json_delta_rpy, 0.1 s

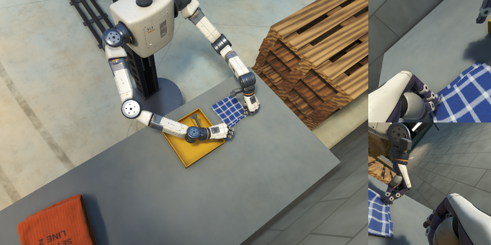R 731 -36 887, 36 56 -74, 40 62 67, 0, tips 21 44 80, 18 48 125, 6 44 75, -10 41 66, -22 39 60. L 708 154 828, -7 0 -100, -99 16 7, 0, tips 14 -42 125, 23 -48 125, 5 -50 127, -12 -47 122, -27 -49 110. Base. Camera 878 -531 2006, -28 29 -91, 68 73 2

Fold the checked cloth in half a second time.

{}
